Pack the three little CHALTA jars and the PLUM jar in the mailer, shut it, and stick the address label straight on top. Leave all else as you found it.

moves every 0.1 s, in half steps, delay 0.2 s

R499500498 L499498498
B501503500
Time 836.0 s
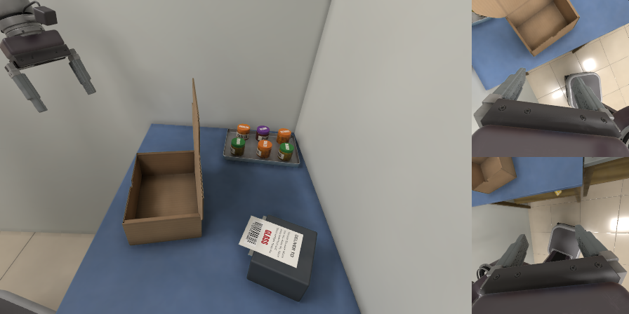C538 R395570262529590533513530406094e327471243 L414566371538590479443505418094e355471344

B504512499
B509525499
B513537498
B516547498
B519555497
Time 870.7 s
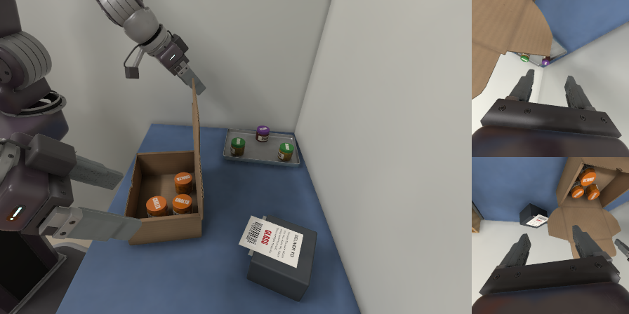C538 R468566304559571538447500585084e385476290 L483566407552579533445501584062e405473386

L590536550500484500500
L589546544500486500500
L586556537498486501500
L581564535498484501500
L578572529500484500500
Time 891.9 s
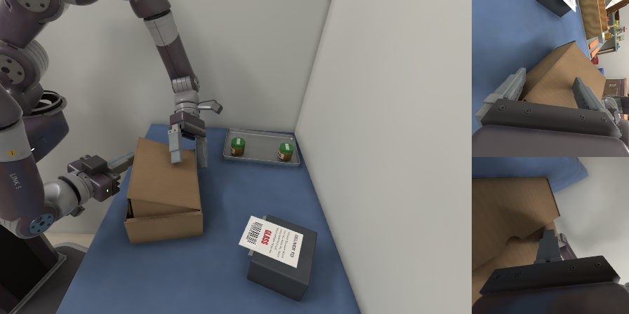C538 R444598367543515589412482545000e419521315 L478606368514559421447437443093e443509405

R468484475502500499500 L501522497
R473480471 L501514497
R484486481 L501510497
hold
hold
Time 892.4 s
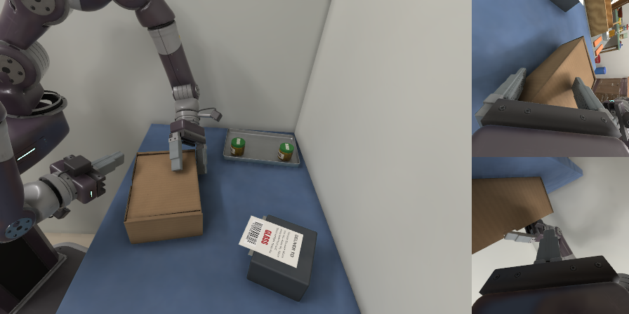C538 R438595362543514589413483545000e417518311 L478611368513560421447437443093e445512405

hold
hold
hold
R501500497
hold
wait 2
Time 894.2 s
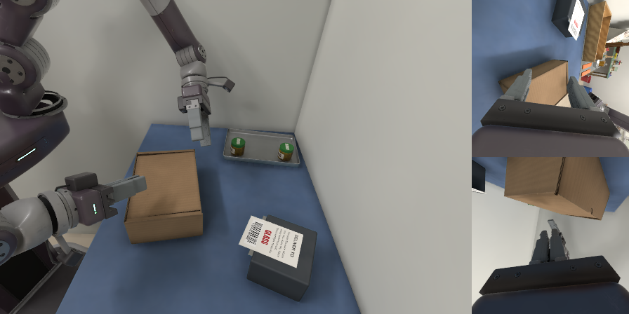C538 R465590335559531574423549541030e413505292 L483588372519569430494429429051e432492400

R589518458449508453500 L459520493500480520460
R590520457447508454500 L480514496
R592522456448508456500 L492504497
R590520457453508458500 L496500500501500502500
R587520459460508462500
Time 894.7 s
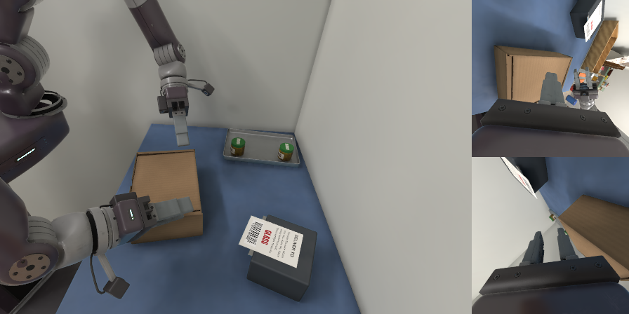C538 R489595324577531556455588513030e418513292 L474591370521572433517430430000e428490399

R569516467471506472500 L497498499
R545510479481504483500
R522504490
R507500497496502497500
hold
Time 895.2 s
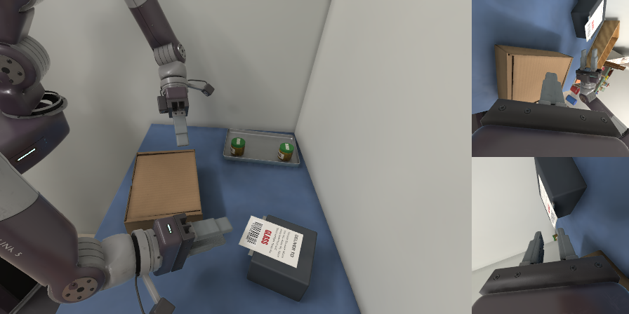C538 R505599318585525547476597493030e423523291 L474591370520572434518431430000e428489399

R497498499
hold
hold
L498498496
hold
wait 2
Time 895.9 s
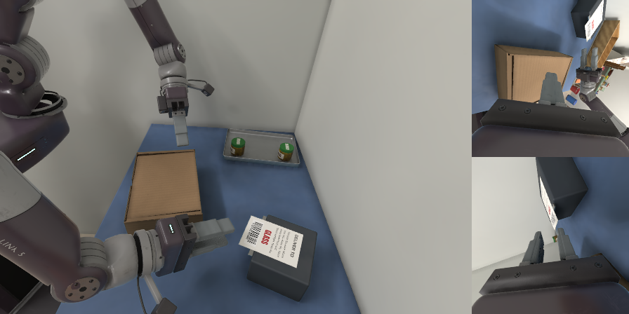C538 R505599318585525546476597493030e423523291 L474591370520572434518431430000e428489398

R504504503503504492500
R510512506508508485500
R518520509509510478500
R523520511510510475500
R526516512508508480500
R525510510
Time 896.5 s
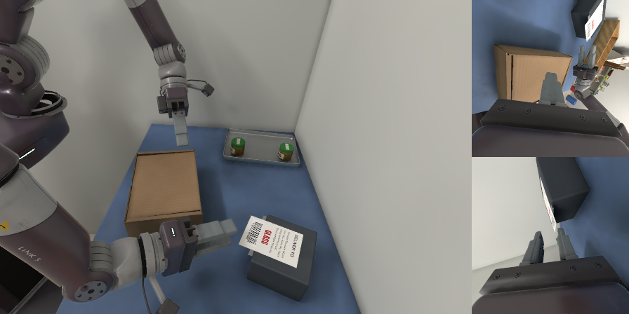C538 R508602319589512543487599499030e426535295 L474591370520572434518431430000e428489398

R525504510503502496500
R522500509
hold
R503498501
hold
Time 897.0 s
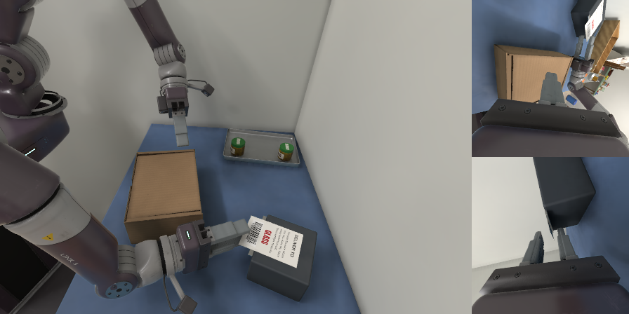C538 R515604323591505541494600503030e428541297 L474591370520572434518431430000e428489398

R497496499500500500470
hold
hold
hold
hold
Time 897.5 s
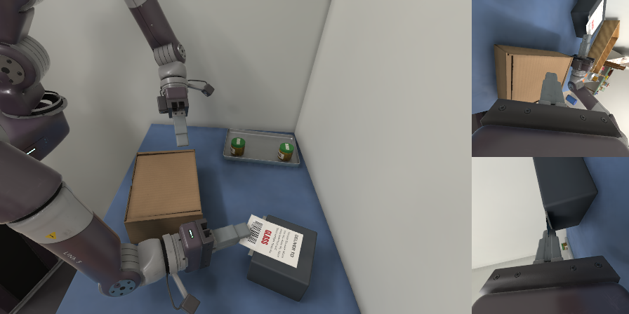C538 R515604323591505541493600503000e428541297 L474591370520572434518431430000e428489398

hold
R497486499499500498500
R495472498
R483456492
R465444492
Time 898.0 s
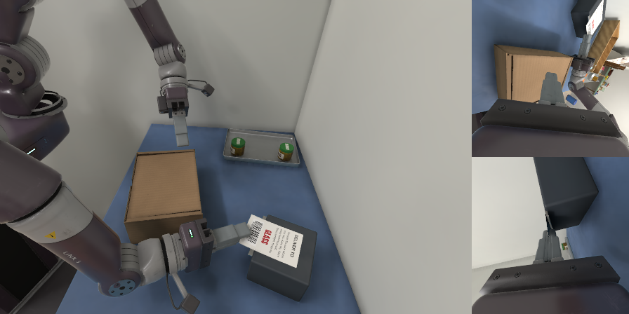C538 R515602323591504541494600503000e428539297 L474591370520572434518431430000e428489398

R440444504
R419454521
R409466537500500500500
R408476544500498500500
R412486548500486500500 L497498499
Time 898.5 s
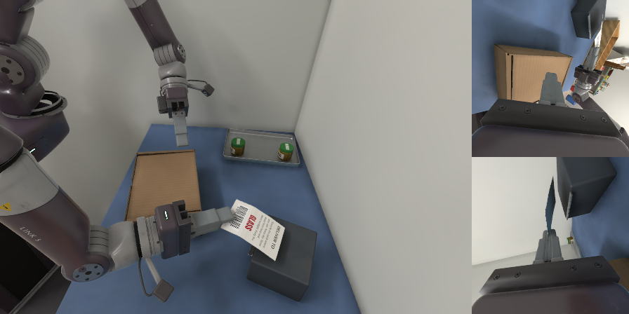C538 R501590324591505540494600503000e420523300 L474591370520572434518431430000e428489399

R418492552500472500500
R424498554500464500500
R424502554501462502500
R422504555501460502500
R422502555501460502500
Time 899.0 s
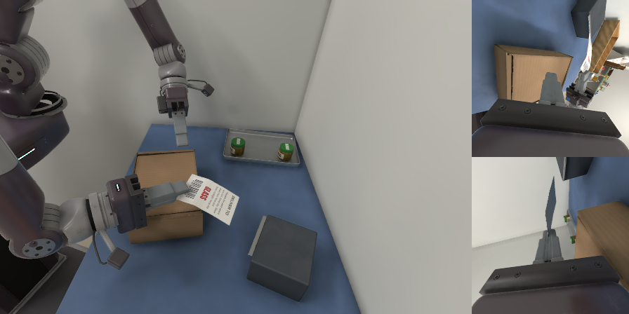C538 R479588337582506557492600501000e415518302 L474591370520572434518431430000e428489398

R423504552501462502500
R426504549501464502500
R439502540501470502500
R457500527501478502500
R477500513
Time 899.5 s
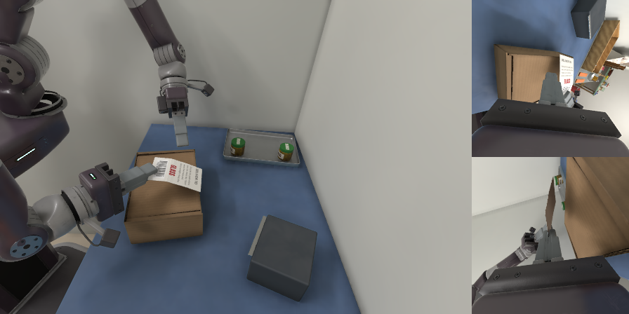C538 R460590350560508580490600498000e414518302 L474591370520572434518431430000e428489398

hold
R496498500502498499500
hold
hold
R496512500499498503500 L498504487499502498500
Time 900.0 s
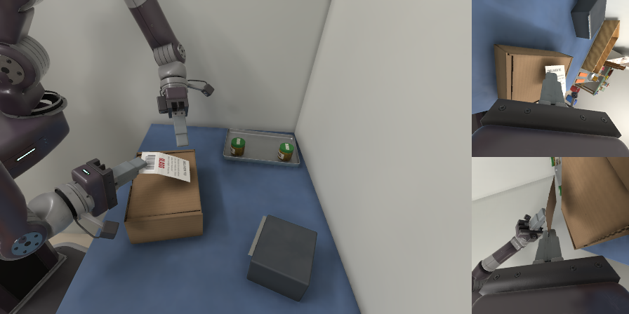C538 R456590353554507584490599498000e414518302 L474591370520572434518431430000e428489398

R495524498498498505500 L500512471
R496528497498498514500 L503522454
R496524497497500521500 L504528443
R497516499496500529500 L503528445
R497512499493500532500 L502526457
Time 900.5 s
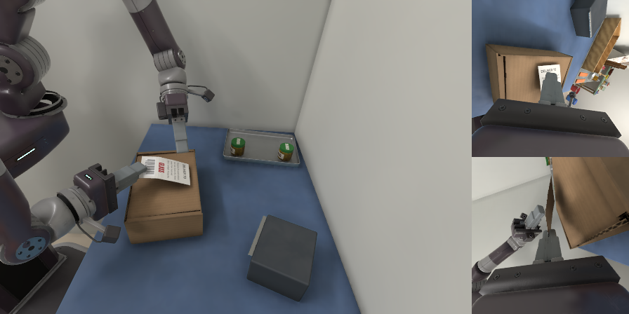C538 R456595353552512585483598496000e415520302 L475595363520572433517430430000e431492394

R496512500491500533500 L501524475
R496512500493500532500 L498522487
R497508499494500529500 L498522496
R497508499496500524500 L499520498
R497504499498500514500 L497512499
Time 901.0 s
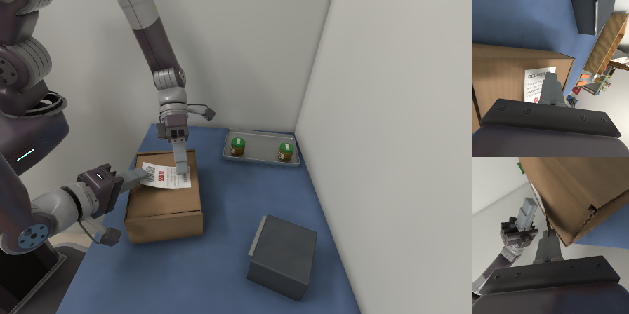C538 R455599353546532583456589491000e414513302 L476602355520572433517430430000e436497391

L497506499
hold
hold
R495500498500500500510
R495500498500500500508
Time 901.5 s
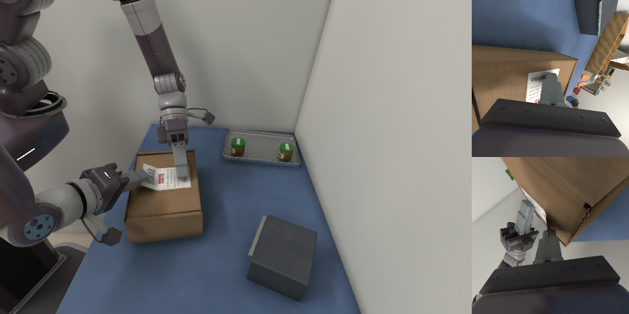C538 R456599353543537582448585489000e414511302 L476603355520571433516430431000e437498391

hold
hold
R492494497e501492497
R480486496e494484496
R469478495e485478496
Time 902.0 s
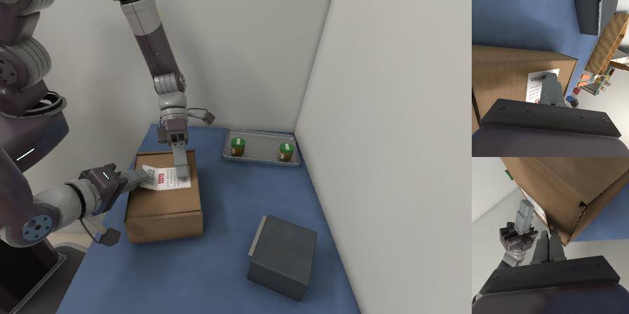C538 R455600353543537582448585489006e414511302 L476603355520571433516430431000e437498391

R463476493e482476495 Le502502499
R471478496
R488482499
R505486502496498497500
R517496503488494493500
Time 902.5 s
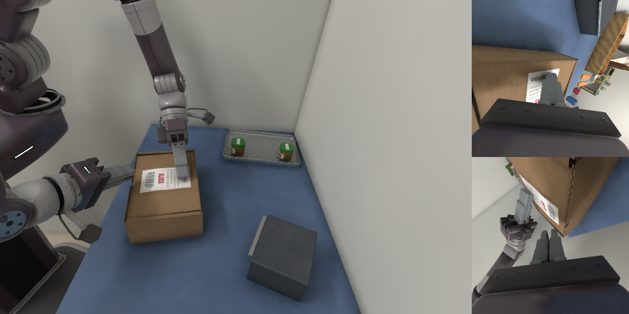C538 R448595351543537582448585489006e410505301 L476603355520571433516430431000e438498392

R523502507481492487500
R526504508477492484500
R526504508474492483500
R528504507474492482500
R528506507474492483500
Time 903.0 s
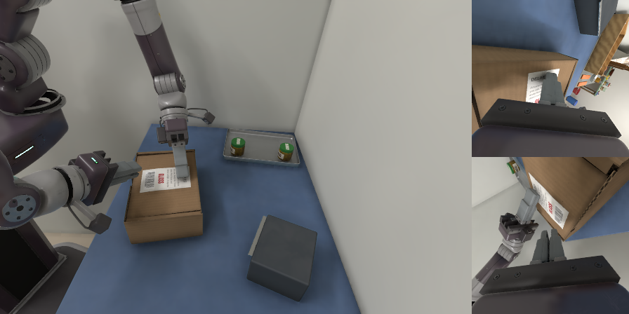C538 R453594353543544579458587474006e408503304 L476603355520571433516430431000e438498392

R528506507477494484500
R535512508483494488500
R546518509490498494500
R541524507
R520526504
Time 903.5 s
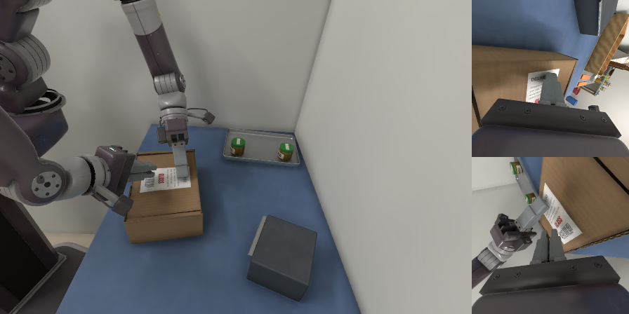C538 R462597355545553572472585455006e410504307 L476603355520571433516430431000e438498392

R495520498
R475510494
R460508490
R451506490
R449504491
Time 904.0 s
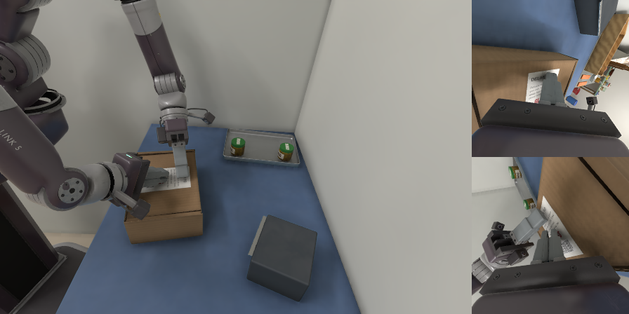C538 R464601356546553572473585455004e411507308 L476603355520571433516430431000e438498392

R455504493
R467504496
R481504498
hold
hold
